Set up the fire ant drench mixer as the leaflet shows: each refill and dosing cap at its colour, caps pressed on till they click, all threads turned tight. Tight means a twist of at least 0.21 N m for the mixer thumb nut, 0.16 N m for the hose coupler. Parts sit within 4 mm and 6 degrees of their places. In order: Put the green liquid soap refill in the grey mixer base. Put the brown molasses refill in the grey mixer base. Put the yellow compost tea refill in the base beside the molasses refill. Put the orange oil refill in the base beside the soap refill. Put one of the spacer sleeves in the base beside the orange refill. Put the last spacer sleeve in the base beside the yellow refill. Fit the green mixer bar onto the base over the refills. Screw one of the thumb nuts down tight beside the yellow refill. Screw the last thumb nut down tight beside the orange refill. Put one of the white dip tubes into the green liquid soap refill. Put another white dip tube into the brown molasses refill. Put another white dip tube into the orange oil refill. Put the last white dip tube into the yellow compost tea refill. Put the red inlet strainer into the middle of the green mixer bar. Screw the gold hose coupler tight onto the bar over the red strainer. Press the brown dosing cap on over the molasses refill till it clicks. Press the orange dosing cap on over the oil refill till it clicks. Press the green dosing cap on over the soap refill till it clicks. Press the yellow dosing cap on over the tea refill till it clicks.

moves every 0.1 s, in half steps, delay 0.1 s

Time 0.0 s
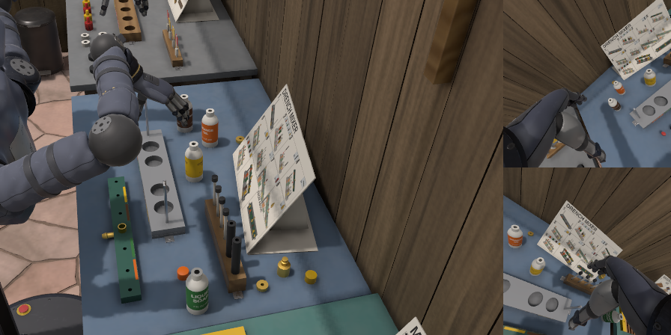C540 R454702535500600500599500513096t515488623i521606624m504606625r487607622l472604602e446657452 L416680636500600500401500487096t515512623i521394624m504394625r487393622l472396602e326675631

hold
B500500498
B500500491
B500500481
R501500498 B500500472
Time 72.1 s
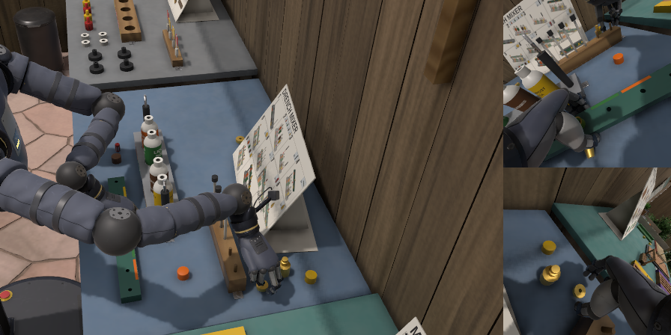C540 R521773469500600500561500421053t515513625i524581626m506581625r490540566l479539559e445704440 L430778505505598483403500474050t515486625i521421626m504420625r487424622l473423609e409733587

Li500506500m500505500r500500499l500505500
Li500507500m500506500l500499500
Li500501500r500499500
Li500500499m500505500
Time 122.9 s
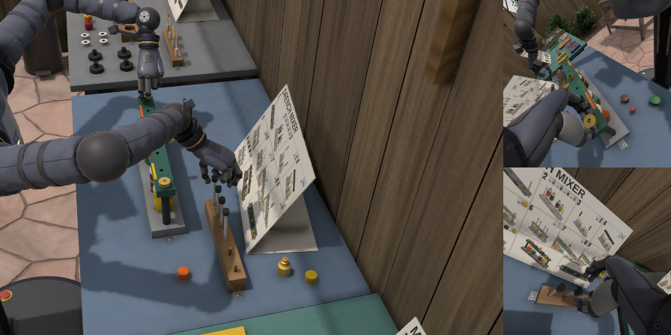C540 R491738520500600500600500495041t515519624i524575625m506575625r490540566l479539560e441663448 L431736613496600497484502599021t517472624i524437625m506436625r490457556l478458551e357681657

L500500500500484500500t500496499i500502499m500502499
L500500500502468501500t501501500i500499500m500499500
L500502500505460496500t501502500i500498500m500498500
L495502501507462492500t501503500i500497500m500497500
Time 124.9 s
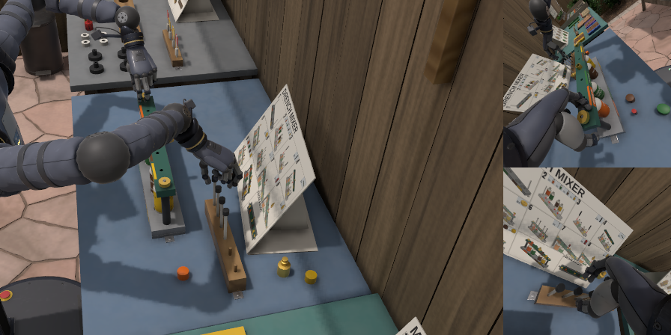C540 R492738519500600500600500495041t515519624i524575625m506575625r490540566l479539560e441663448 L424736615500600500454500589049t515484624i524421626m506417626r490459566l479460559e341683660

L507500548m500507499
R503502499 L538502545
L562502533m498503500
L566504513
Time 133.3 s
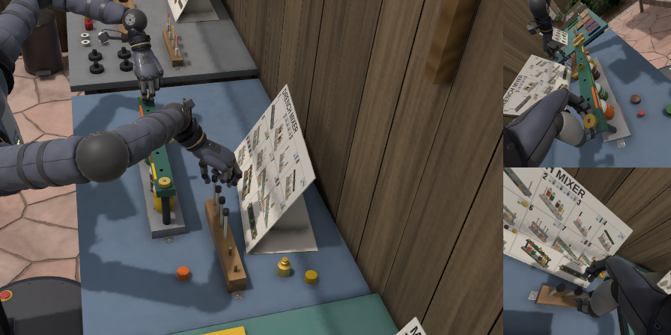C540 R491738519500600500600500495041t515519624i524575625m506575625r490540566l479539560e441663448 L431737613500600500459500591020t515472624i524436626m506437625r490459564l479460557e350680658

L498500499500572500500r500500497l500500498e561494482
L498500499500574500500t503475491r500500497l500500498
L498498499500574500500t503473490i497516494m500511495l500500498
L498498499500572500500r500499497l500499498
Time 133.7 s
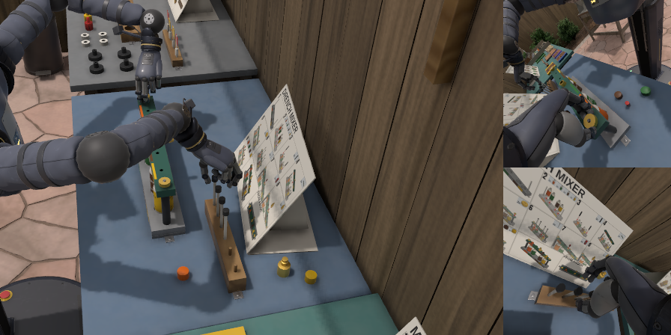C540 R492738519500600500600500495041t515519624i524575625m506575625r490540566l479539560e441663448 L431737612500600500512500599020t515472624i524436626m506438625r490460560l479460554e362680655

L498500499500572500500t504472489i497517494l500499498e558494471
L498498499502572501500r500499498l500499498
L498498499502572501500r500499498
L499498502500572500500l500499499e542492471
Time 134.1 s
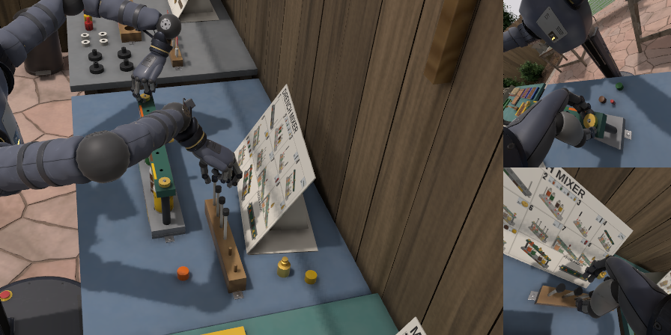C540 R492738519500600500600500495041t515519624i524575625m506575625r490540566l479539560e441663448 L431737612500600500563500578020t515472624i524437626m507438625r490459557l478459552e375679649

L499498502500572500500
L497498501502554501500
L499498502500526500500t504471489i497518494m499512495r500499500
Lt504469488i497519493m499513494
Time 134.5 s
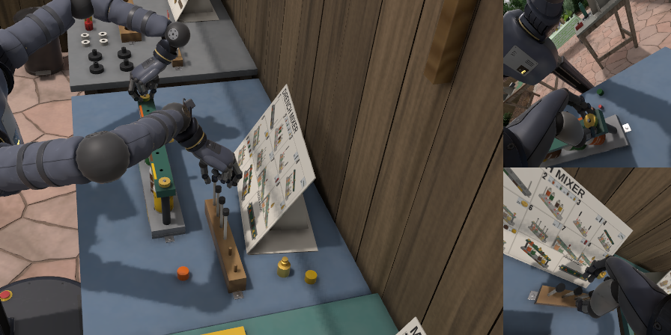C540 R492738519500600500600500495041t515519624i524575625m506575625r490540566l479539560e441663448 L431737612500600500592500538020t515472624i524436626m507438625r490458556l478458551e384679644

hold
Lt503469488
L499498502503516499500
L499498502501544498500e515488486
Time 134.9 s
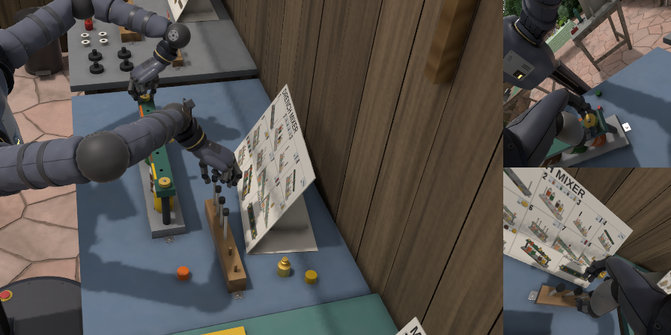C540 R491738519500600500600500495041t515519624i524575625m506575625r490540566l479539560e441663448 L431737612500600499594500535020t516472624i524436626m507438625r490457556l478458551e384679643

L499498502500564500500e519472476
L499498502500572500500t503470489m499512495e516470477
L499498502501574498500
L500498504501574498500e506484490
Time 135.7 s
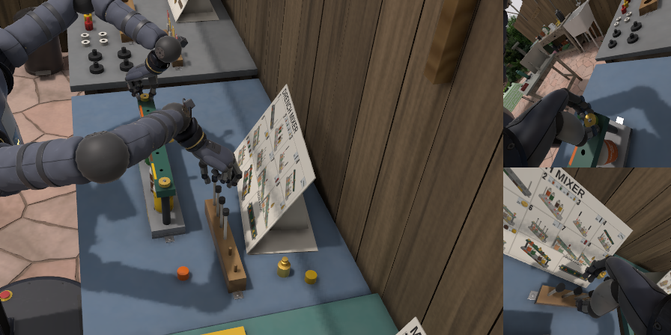C540 R491738519500600500600500495041t515519624i524575625m506575625r490540566l479539560e441663448 L431737612500600500589500454019t521471624i524436626m505440625r490457556l478458551e388672638

Lt494474490
L499500502500500500500t493474490i497517494m501508496
hold
hold
hold
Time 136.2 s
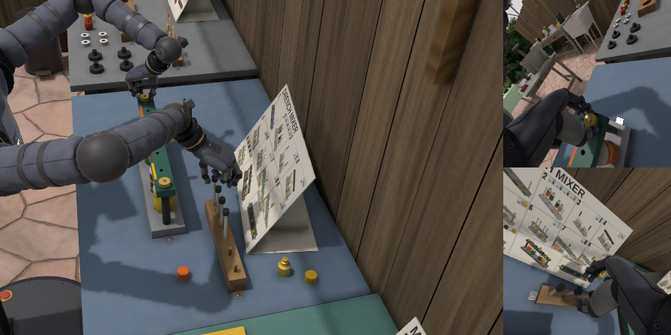C540 R492738519500600500600500495041t515519624i524575625m506575625r490540566l479539560e441663448 L431737612499600500589501454018t520471624i525436626m505440624r490457556l478458551e388672637

Lt492474490
hold
hold
Lt491474490
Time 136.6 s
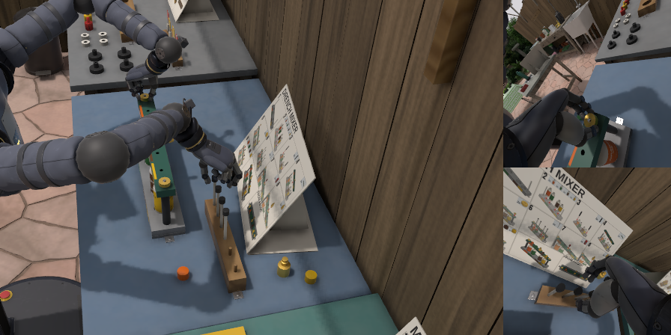C540 R492738519500600500600500495041t515519624i524575625m506575625r490540566l479539560e441663448 L431737612499600500589501454019t519471624i525436626m505439625r490457556l478458551e388672637

L499500502500492500500t496482494i498512496m501506497
L499500502499466497500t498495499i499504499m500502499
L501498503499440497500t501501500i500499500m500499500
L501498503500430500500t501502500i499498500m500498500e492506509
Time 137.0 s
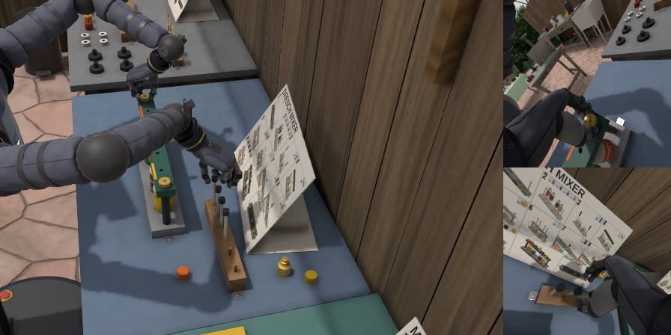C540 R492738519500600500600500495041t515519624i524575625m506575625r490540566l479539560e441663448 L431737612500600500594500465020t518472624i525436626m505438625r490457556l478458551e388672638

L500500500500428500500t503502500i500496500m500498500
L500500500500426500500t502503500i500495500m500496500
L500500500500428500500t499505500i500493500m500492500r500502504l500501501e475504520
L500500500498428499500t497503500m501493500r500501504l501502505
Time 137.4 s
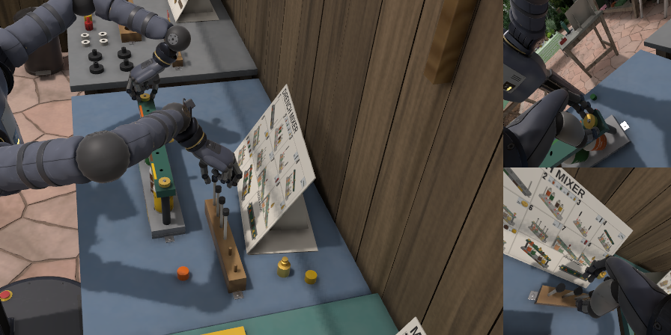C540 R491738519500600500600500495041t515519624i524575625m506575625r490540566l479539560e441663448 L431737613500600500597500526029t519476625i525431626m505434625r490457556l478458551e386675641

L500498500498428499500t497501500i499498499m501496500r500500505l500502504
L500500500500428500500r500501505l501502506e461502528
L498500499500428500500t499500500r500501505
L498500499500428500500t499500500r500502503l501500504
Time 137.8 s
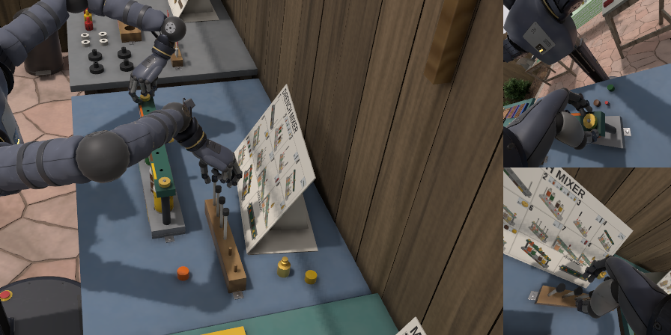C540 R491738520500600500600500495041t515519624i524575625m506575625r490540566l479539560e441663448 L431737612500600500568500573035t516478625i524428625m506428625r490459563l479461557e379675646

L500500500498436499500r500500502l500500502e450518531
L500498500498462499500
hold
hold
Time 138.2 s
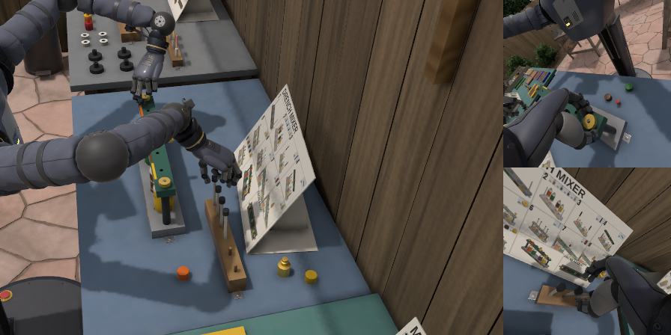C540 R491738520500600500600500495041t515519624i524575625m506575625r490540566l479539560e441663448 L431737613500600500536500593035t515479625i524428625m506428625r490460566l479461560e369678652

hold
L500500500
Lt500494500i500504500m500505500
Lt500487500i500511500m500512500
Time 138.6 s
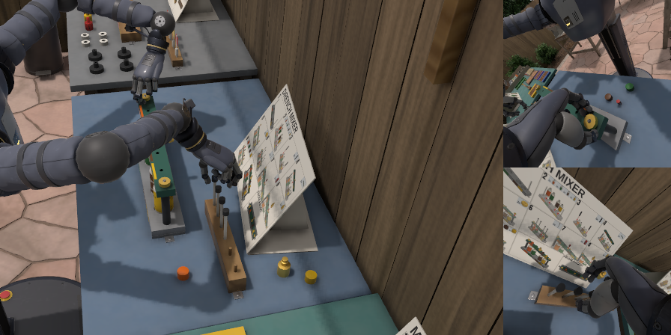C540 R491738519500600500600500495041t515519624i524575625m506575625r490540566l479539560e441663448 L431737612500600500536500593035t515478625i524428625m506428625r490460566l479461560e369678652

L500500500i500511500
Lt500497499i499500500m500500499
Lt501485494i499503498m500504496r500500498l500499498
Lt502473489i498508496m500510494r500500497l501500497
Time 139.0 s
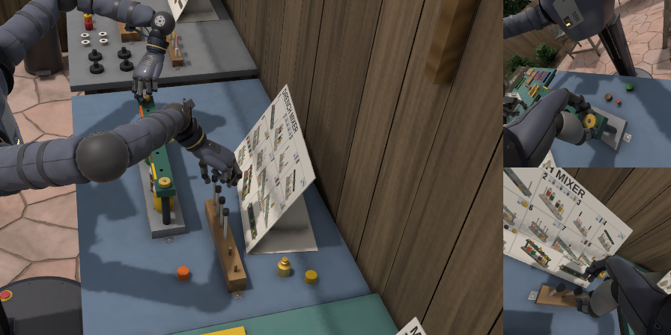C540 R491738519500600500600500495041t515519624i524575625m506575625r490540566l479539560e441663448 L431737613500600500536500593024t515473625i524434626m506434625r490460566l479461560e369678652

L500500500500504500500t503470488i498512496m500513495l501499497
L499498497500524500500t503470488i498514496m500515495r500500497l501499497
L498498496501544498500m499515494r500500497
L499498497500550500500l500500498
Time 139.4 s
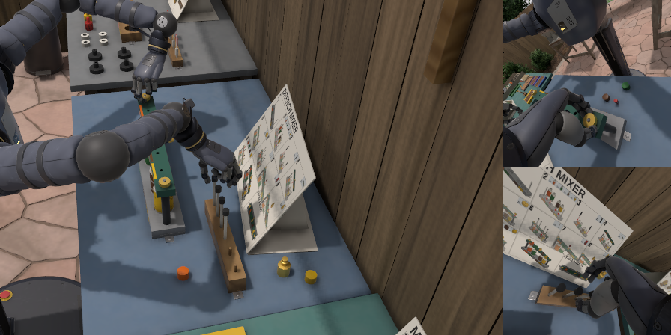C540 R491738520500600500600500495041t515519624i524575625m506575625r490540566l479539560e441663448 L431737613500600500548500588020t517471624i523435625m506435625r491460562l479460556e371678651

L499498497500552500500t499470488r499500497l500500498e538498478
L499498497500552500500t497470488m501512495l500500498
L497498498502552501500
L497498498502554501500t492471488i498514495r500499498l500499498e529492478
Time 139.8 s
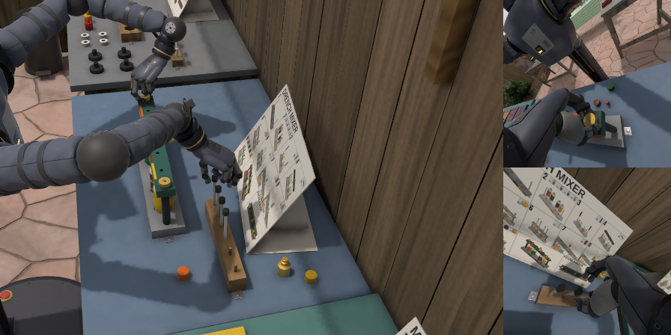C540 R492738520500600500600500495041t515519624i524575625m506575625r490540566l479539560e441663448 L431737612500600499577500564018t523470624i523435625m505438624r490460559l479460553e379678647

L497498498500554500500
L496498500500552500500t489471488m500510496
L497498501500552500500t488471488r500499499l500499499e519492483
L498498499502554501500t486471487m500509496
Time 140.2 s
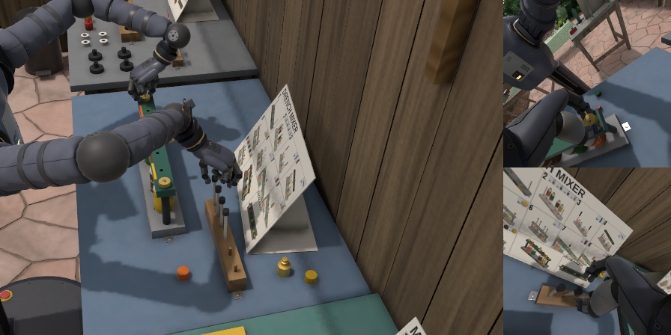C540 R492738519500600500600500495041t515519624i524575625m506575625r490540566l479539560e441663448 L431737612500600499596500529018t525470624i522435625m506438624r490459557l478459552e384678643

L498498499502550501500
L498498499500530500500t484471487i500514495r500499499
hold
Lt481472488
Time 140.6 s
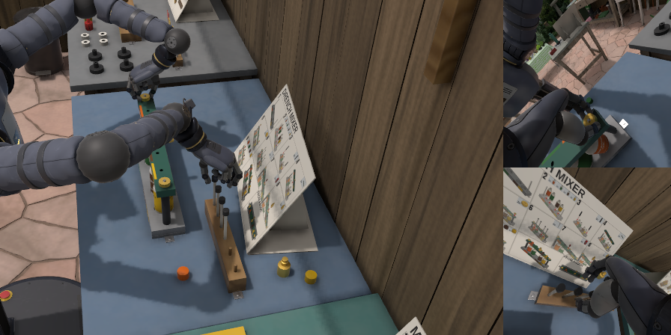C540 R492738520500600500600500495041t515519624i524575625m506575625r490540566l479539560e441663448 L431737613500600500600500503017t526469623i524435625m505438624r490458556l478458551e387677640

Li498512496m501511495
R497494498500498500500t500499500 Lt493480493i498508498m501508497
R492476498500496500500 L498496496t496494498i499502499m500503499
R479458497500490500500 L498494496t500501500i500499500m500499500
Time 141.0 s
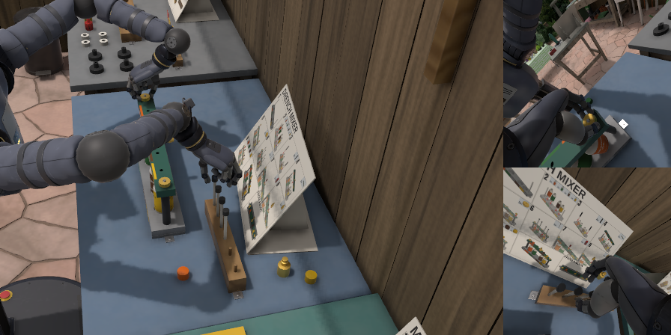C540 R491737520500600500600500496041t515519624i524575625m506575625r490540566l479539560e441663448 L431737613500600500600500502017t526468624i524436624m505437624r490458556l478458551e387677640

R447450495500478500500 Lt499503500i500498500m500498500
R420452491500466500500 L498490499t498503500i500497500m500496500
R405466489500458500500 L498470499t498505500i500496500m500496500r500500501
R402484489500456500500e463498439 L498452503500492500500t493511500i500490500m501490500r500503503l500500503e491476499
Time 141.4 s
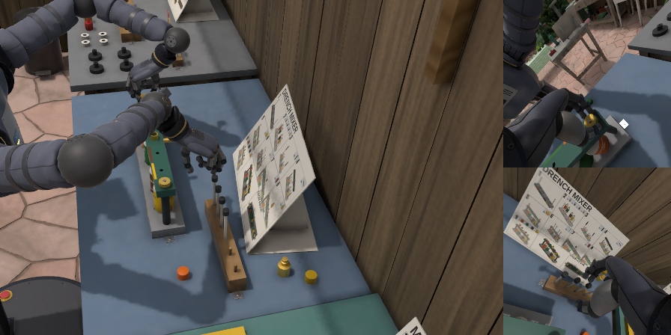C540 R478727518500600500599500515041t515518624i524575625m506575625r490540566l479539560e435659439 L431735612500600500600500501024t526472624i525433624m505434624r490458556l478458551e387676640

R412498493500460500500e469502450 L497444517500466500500t492510501i499493501m501491501r500502506l501502505e480474507
R427508495499468502500 L498444531500442500500t492507501m501494501r500501504l501502506e469480517
R450516499501478503500 L498456538500432500500r500500503l500501503e464488523
R470522499501486503500 L497470540500428500500t497500500m501499500r500500502l500500502e460494525
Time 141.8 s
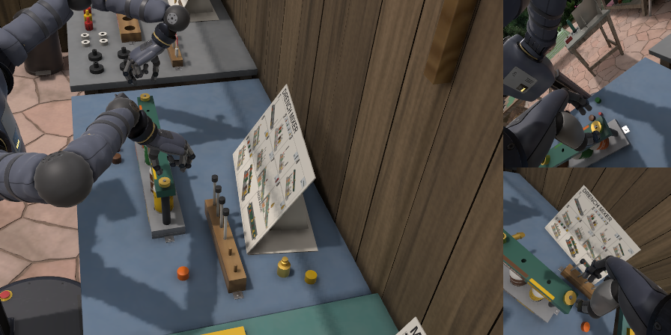C540 R460727516501600500591499542041t515518624i524575625m506575625r490540566l479539560e429660428 L430723617500600500595500532043t517483625i524425625m506425625r490460561l479460556e383671642

R487524499 L496476539500428500500i500499500r500500502l500500502e456500528
R497520498 L497482537500428500500r500500502e453502528
R500512500 L497486537500426500500r500500502e449502528
R500504500500500500500 L496488539500426500500r500500502l500501501e446504529
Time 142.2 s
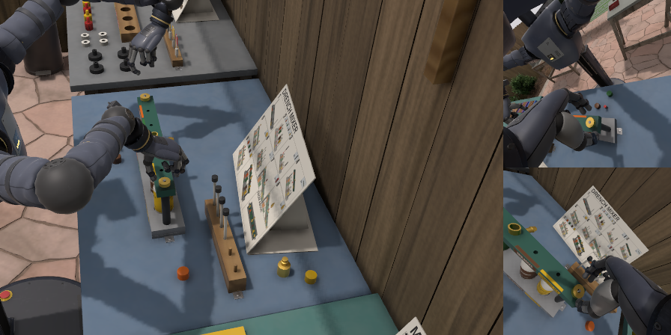C540 R458731516500600500589500546041t515518624i524575625m506575625r490540566l479539560e429662426 L430718625500600500563500578043t515482624i524424625m506424625r490460564l478460558e373671648

L496490539500428500500r500500502e440506528
L497492537500428500500e437508526
L495494536500428500500e435510525
L495494536501428498500l501500500e432522525
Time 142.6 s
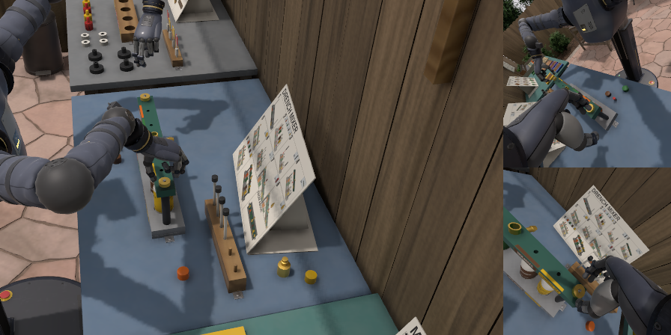C540 R458732516500600500589500546041t515518624i524575625m506575625r490540566l479539560e429662426 L429716634500600500511500599043t515482624i524424625m506424625r490460566l478461559e360672654

L497496537501428498500
L497498537500428500500
L497500537500428500500
L497502537500428500500
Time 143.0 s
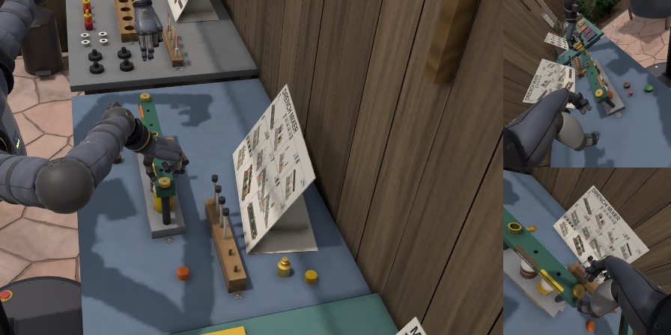C540 R458732516500600500589500546041t515518624i524575625m506575625r490540566l479539560e429662426 L428716642500600500457500590043t515482624i524424625m506424625r490460566l479461559e346677658

L496504535500430500500
L497506533500436500500
L497508529500446500500e458512501
L499508522500458500500
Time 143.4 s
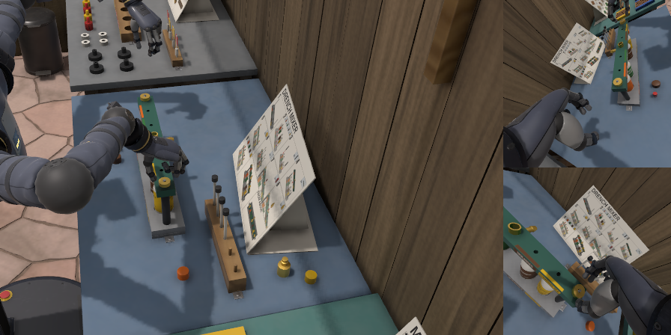C540 R458731516500600500589500546041t515518624i524575625m506575625r490540566l479539560e429662426 L428717650500600500418500557043t515482624i524424625m506424625r490460566l479461559e333682660

L499510513500470500500
R500500500 L499512509502480501500
L500508504503490499500
hold
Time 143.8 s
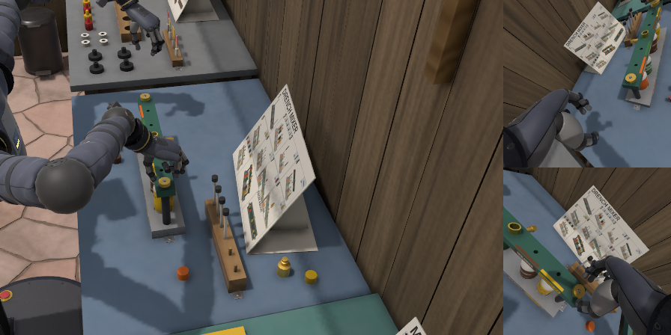C540 R458732516500600500589500546041t515518624i524575625m506575625r490540566l479539560e429662426 L427719653500600500408500539043t515482624i524424625m506424625r490460566l479461559e329683660

L498500499500500500500
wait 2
R500502500t500501500m500499500
R498514499t500503500
R498526499t501511499i499496500m500495499r500500498l500501498
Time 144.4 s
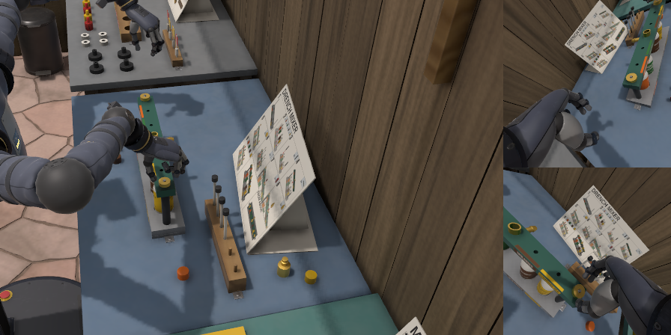C540 R458732516500600500589500546041t515519624i524575625m506575625r490540566l479539560e429662426 L427719653500600500408500538043t515482624i524424625m506424625r490460566l479461559e328684660

R499528497t500503500i500500501m500499500r500499500l500501500
R501520498t501510498i500495500m500495499r500500498l501500499
R500510500t499496500i500499500m500501500r500500501l501500501
Ri500499500m500501501
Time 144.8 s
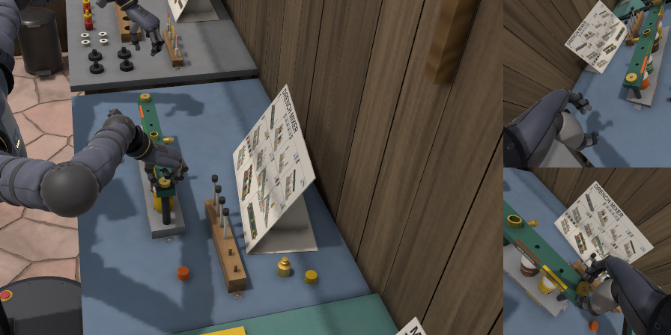C540 R458737516500600500589500546032t516525624i524573626m506572625r490540565l478539559e431665427 L427719653500600500408500538043t515482624i524424625m506424625r490460566l479461559e328684660

Rt499494501m500502501l500500501
Rt500497500
Rt500504500i500496500m500496500
Rt500512500i500488500m500488500
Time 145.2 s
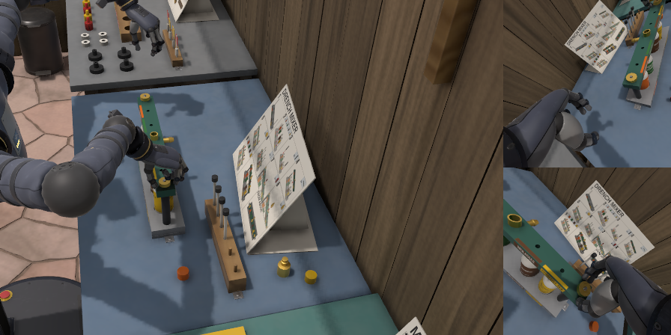C540 R458737516500600500589500546036t515521624i524572626m506572625r490540566l479539560e431665427 L427719653500600500408500539043t515482624i524424625m506424625r490460566l479461559e328684660

Rm500488500
Rt500506501i500494500m500494500
Rt501506498i499495498m500498498
Rt502519494i498490496m499492496r500500498l500500498
R498502499500502500500t503529489i498485495m499487494r500500497
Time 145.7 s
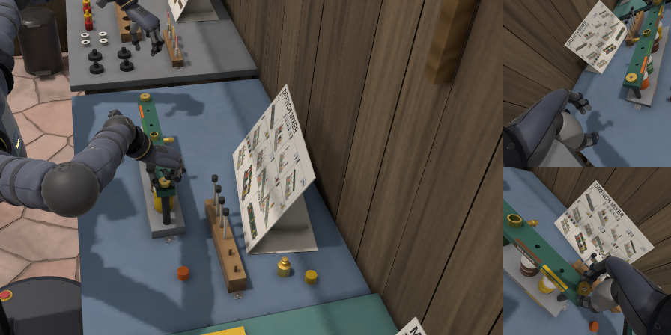C540 R458737516500600500589500546023t514526626i524565626m506564626r490540566l479539560e431665427 L427719653500600500408500539043t515482624i524424625m506424625r490460566l479461559e328684660

R500500500500520500500t504531488i498483494m499486494l501500497
R500500500500540500500t504531487i497482494r500500497
R502500501500548500500t505532487i496481493m500486494r500500497l501501497
R502500501500550500500
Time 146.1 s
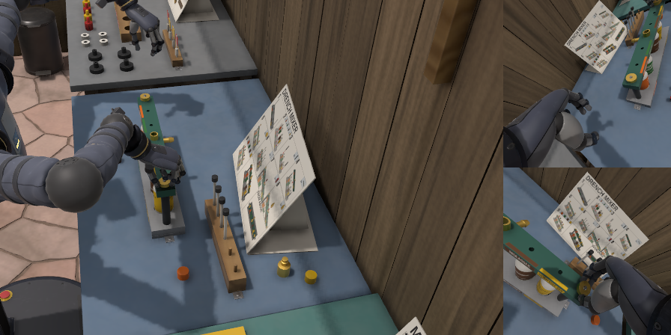C540 R457737516500600500595500531019t513529624i525564626m506562625r490540563l479539557e433664431 L427719653500600500408500539043t515482624i524424625m506424625r490460566l479461559e328684660

R501500498498552499500i497483494r500500497l500500498e518476557
R501500498498552499500t512530489i498485495l500500498
R501500498500550500500t514528490i498487496m498486494r500501497l500500498
R499498497500546500500t517527491i497489496m498487494l500501498
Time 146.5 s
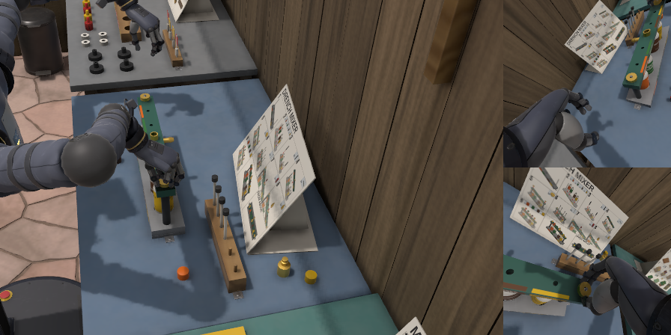C540 R458737516500600500600500498018t506529623i524561625m507563625r490540560l479540554e437660443 L427719653500600500408500538043t515482624i524424625m506424625r490460566l479461559e328684660

R499498497499530502500t520525492i497491497r500501498l500501498
Rt520522493m499489495r500501498
Rt521521493m500491496l500501499
R500498500500502500500t520520494m500492497r499501499
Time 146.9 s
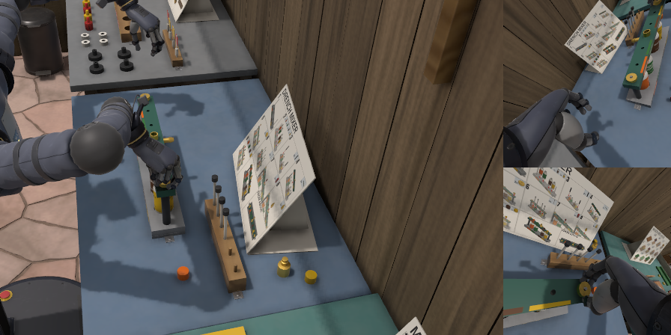C540 R457737516500600500596500472017t505530623i525562626m506561625r490541557l478541551e439659448 L427719653500600500408500539043t515482624i524424625m506424625r490460566l479461559e328684660

Rt519519495i496489496r499502499
Rt512514497i497491497m500494498r500501500
Rt505505499i499497499m500498499
R500496504t499500500i501500500m500502500r501499500
Rt499498500i501501500m500504501r500499500
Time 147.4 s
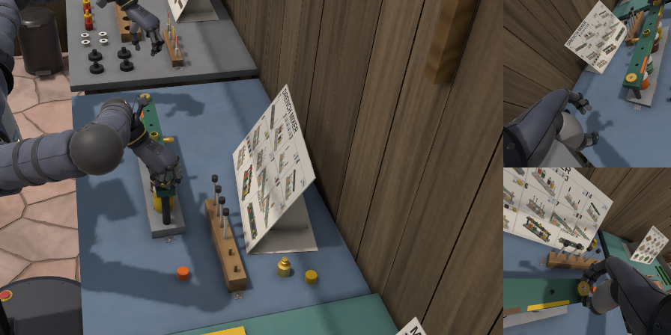C540 R458737515500600500596500472017t507529623i524563626m506560624r490543556l478542551e439659448 L427719653500600500408500539043t515482624i524424625m506424625r490460566l479461559e328684660

R500492504t500497500i500502500m500505501
R501472503t501496500i500503500m500505500 L499500502
R506450501500498500500t506490500i499511499m500512499r500499504l500498504
R531432502500488500500t508492501i499509500m500509500l500499503e477476475
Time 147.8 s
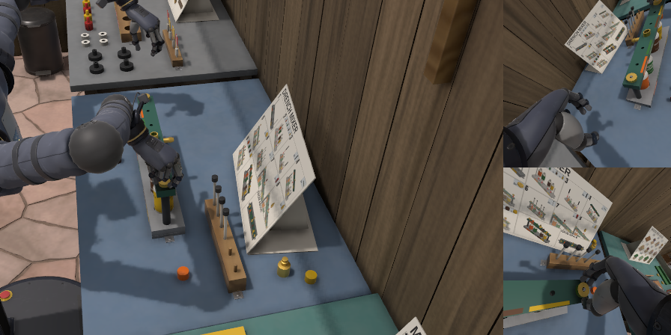C540 R458736516500600500596500471024t505526623i526565626m506565625r490542556l478542551e438658448 L427719653500600500408500539043t515482624i524424625m506424625r490460566l479461559e328684660

R561426506500478500500t507495501r500499507l501498506e479484469
R594448509500468500500t505500501i499502500l500500503e492508470
R615484509500460500500r500499503l500500503e508528479
R611524509500460500500r500500502l500500502e518540489
